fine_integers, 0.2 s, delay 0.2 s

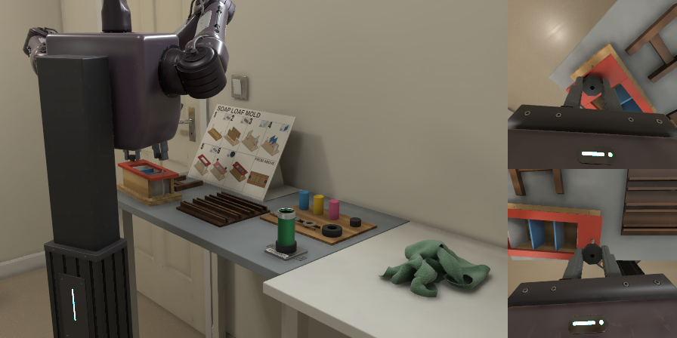R 367 108 160, 10 -3 -99, -31 -95 0, 29. L 471 302 114, 0 0 -100, 31 -95 0, 29. Base. Camera -1074 -900 570, 87 41 -25, 43 -90 0
36672,10837,16046,30869,-4865,1581,2855,47105,30237,11413,30988,4917,-42,2855,0,0,0

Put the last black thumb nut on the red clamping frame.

36905,10744,14007,30855,-4898,1581,0,47107,30302,11250,30984,4915,-26,0,20,7,3
